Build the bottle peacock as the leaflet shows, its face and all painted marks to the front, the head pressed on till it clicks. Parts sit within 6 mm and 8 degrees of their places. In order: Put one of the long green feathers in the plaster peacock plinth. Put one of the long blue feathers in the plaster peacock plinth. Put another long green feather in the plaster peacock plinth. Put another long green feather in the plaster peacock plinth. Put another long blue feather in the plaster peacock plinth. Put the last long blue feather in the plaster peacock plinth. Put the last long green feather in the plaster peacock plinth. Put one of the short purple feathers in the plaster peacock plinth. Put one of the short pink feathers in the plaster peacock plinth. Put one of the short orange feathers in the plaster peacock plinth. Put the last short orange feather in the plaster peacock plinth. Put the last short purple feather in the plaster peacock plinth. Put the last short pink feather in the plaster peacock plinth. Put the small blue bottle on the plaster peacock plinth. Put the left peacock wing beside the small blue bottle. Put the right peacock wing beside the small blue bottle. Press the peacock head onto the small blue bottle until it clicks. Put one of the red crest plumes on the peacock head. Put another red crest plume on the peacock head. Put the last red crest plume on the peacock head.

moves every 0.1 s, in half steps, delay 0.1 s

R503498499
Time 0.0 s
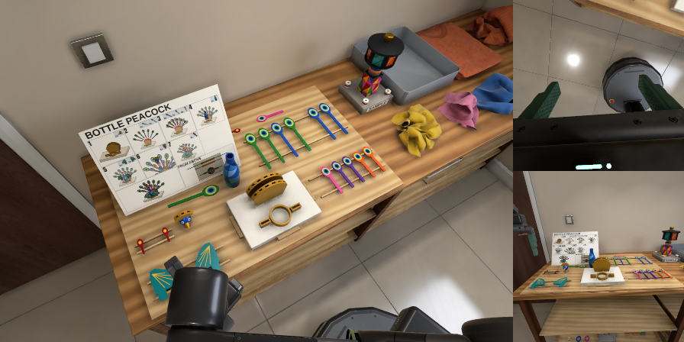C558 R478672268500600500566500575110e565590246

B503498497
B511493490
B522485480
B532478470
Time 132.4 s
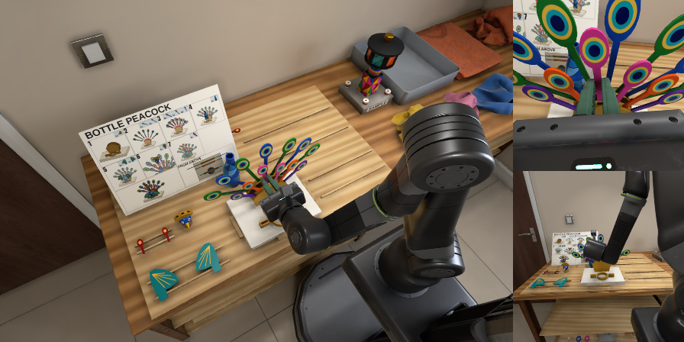C558 R506692361460534585586482547009e565590314

hold
R502504501
R501510503500502500500
R501516503
R503522502
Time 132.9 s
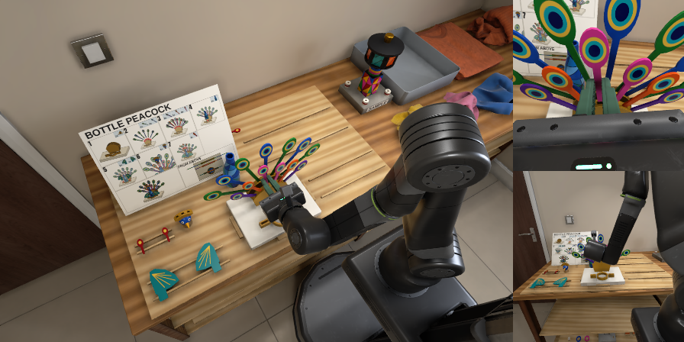C558 R506694362461534586587482547009e563590314

R506524501
R506522501
R505518503
R505514503
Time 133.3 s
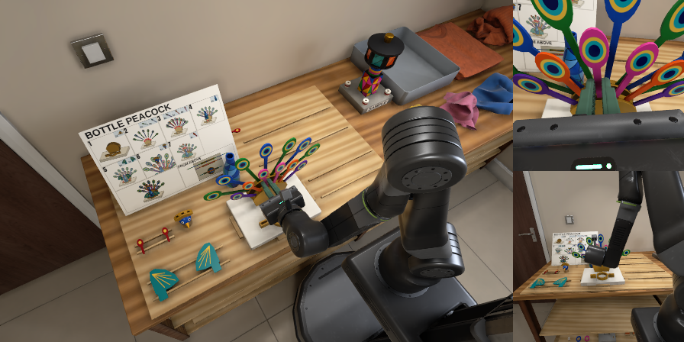C558 R506699362461534586587482546009e558593315

hold
R502500501
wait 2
R502500501499500502514
hold
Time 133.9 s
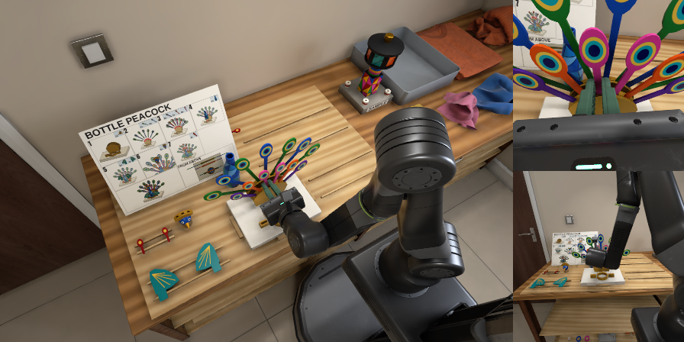C558 R507700362461534586587482546009e556594316

hold
hold
hold
hold
R505494491
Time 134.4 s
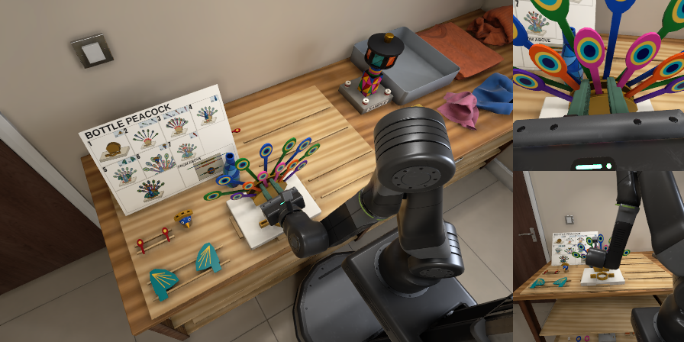C558 R507701362461534586587483546023e556594316

R513484477
R519458470502504505500
R519424474499510513500
R517398486495518522500
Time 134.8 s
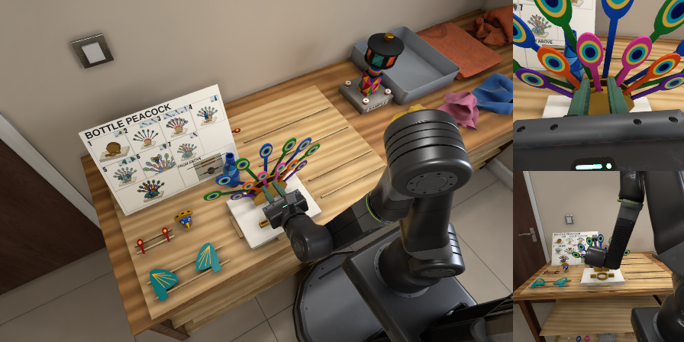C558 R509696358461533586588484545023e561591312

R509384500488528530500
R496386516481536533524
R485396526473542533500
R476414535465544531540
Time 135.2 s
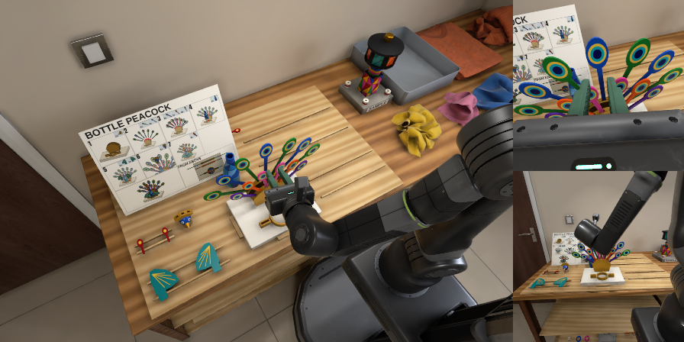C558 R510672358472534590596507527023e584583308

R469434540458544529540
R459458544452544524533
R451482546448540519500
R445506549446536518500
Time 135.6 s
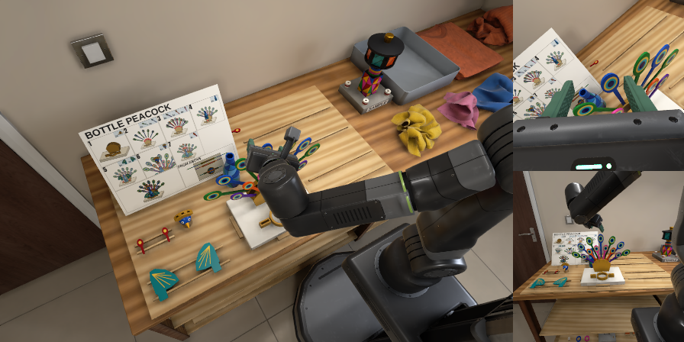C558 R503657366492558581595530488070e588582309

R441526552444532514500
R438550550440526512500
R438574546440522510500
R448590540441516508500
